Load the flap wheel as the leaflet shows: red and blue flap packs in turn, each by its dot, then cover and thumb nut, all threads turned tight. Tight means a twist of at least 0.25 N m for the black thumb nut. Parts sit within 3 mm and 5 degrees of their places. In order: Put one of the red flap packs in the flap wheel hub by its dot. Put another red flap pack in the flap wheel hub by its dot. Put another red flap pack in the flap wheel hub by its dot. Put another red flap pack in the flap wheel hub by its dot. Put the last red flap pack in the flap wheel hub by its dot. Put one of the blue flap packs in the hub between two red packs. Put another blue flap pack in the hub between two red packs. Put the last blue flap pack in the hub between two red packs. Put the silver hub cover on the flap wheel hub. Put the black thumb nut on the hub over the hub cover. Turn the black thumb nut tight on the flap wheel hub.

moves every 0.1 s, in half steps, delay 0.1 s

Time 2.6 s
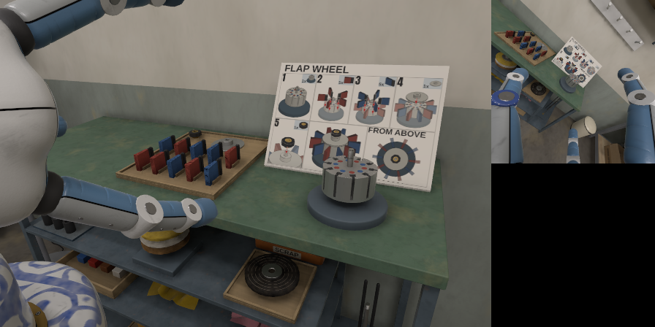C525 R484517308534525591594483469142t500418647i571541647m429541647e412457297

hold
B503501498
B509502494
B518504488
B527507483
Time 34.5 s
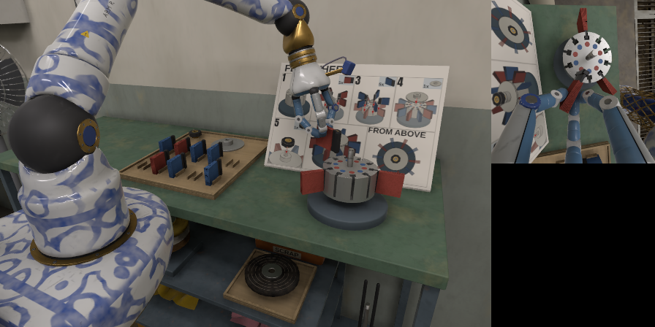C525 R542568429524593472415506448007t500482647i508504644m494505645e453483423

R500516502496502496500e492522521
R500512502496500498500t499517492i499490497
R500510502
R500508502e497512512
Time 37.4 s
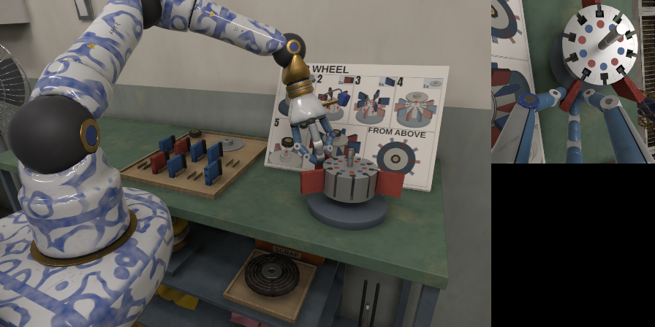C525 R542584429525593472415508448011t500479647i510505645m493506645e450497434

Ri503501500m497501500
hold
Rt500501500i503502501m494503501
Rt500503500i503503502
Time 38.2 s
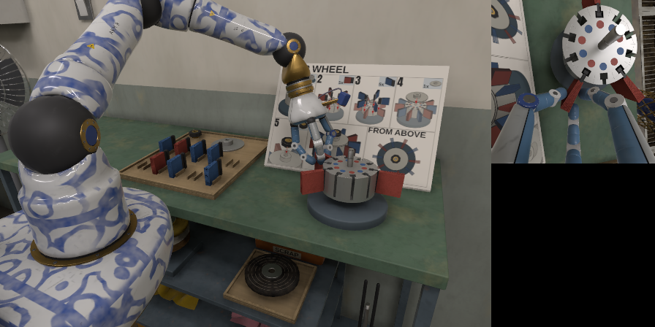C525 R541582429525593472415508448021t500480647i516509646m484510646e450496434

R492436503500496502500t500498500i503502500m497501500
R472442515501482506500t500495500i505503500m495503500
R451458527503466510500
R421478544505446513500
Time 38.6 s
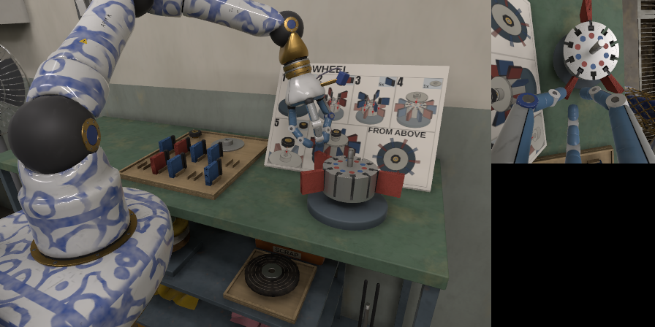C525 R537571432525594475419506441029t500477647i519511646m481511646e444487429

R401492555504430515500
R388500562504424515500m499500500
R388502564505422513500
R386500564507420509500
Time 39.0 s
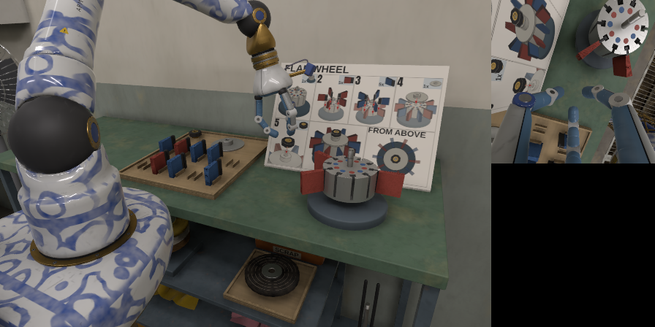C525 R516569444525596491457503410033t500476647i521512647m479512646e432474416

R386500564508420505500
R386500564508420501500
R388500566508420497500
R386502564509420493500
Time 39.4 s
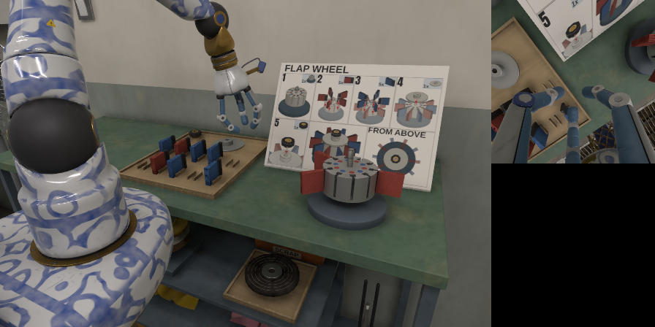C525 R492569457523597510515507401033t500476647i521512647m479512646e426465402

R386506564509422489500
R386520566510424485500
R388534566512424481500
R395550561512428479500
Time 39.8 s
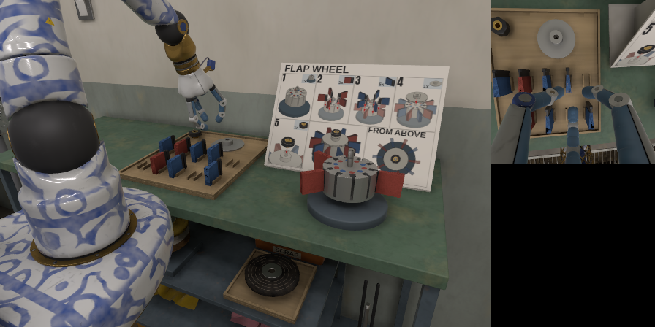C525 R468572471521594528566508426033t500476647i521512647m479512646e423463397

R408554552510438479500
R431546539508456485500
R457530523505472491500
R483514510504486496500
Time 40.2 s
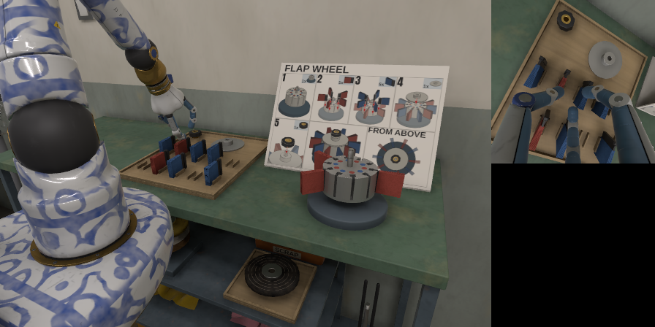C525 R450582481519589541591501458033t500476647i521512647m479512646e421466402

hold
R500500500
R500500500
hold
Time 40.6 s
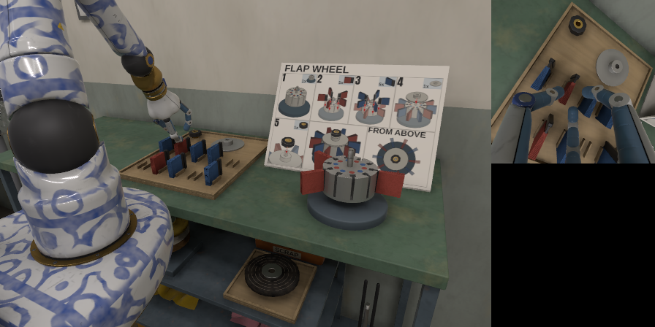C525 R449583482518588544592500461033t500476647i521512647m479512646e421466402

hold
hold
hold
R502498500
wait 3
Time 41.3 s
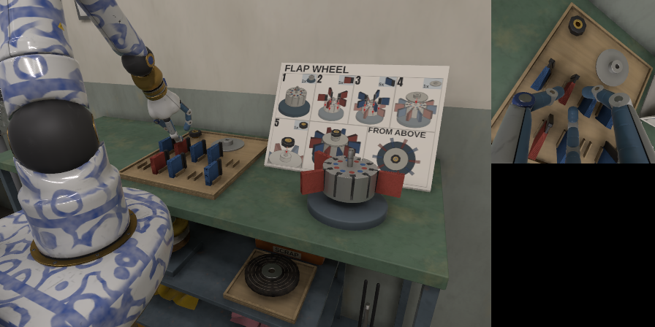C525 R449583482518588544592500461033t500476647i521512647m479512646e422466402

R502508500498502500500
R502516500
R502528502498502500500
R502538500498502500500t500503500i498498500m502499500
R500542500t500505500i496497500m504498500
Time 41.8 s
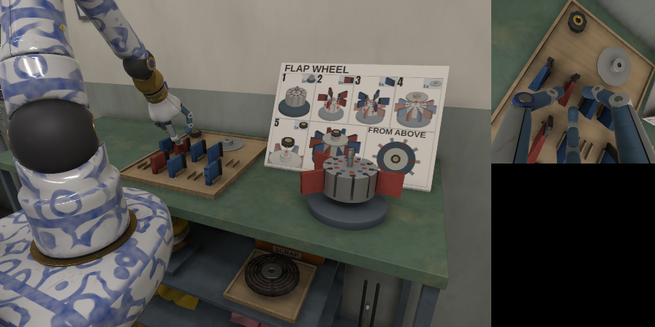C525 R450588482519589542592500460033t500476647i521512647m479512646e422469407

R500538500t500505500
R500526500t500505500i496498500m504498500
R500512500t500505500i495498500m504498500
R500504500t500505500i496498500m504497500
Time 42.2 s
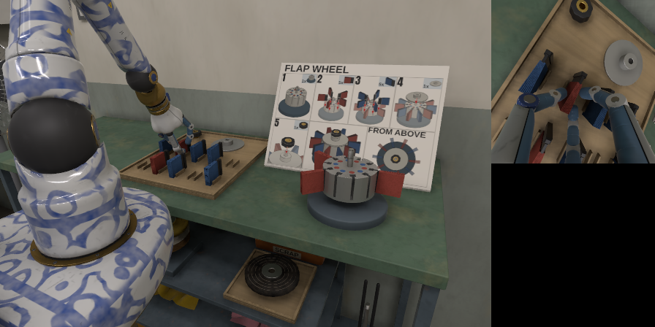C525 R450595482519589541591499460022t500482647i517509647m483510647e423471411

Rt500505500i495497500m504497500
Rt500499500i500499500m505497500
hold
Rm506496499
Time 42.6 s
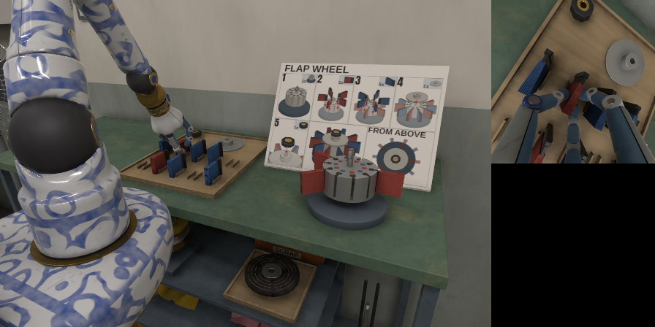C525 R450595482519589542591500460016t500483647i514508647m487508647e423471411

Rm506496499
hold
Rt500503499i498499499m502498499
R500496500t500508497i492496496m506495496
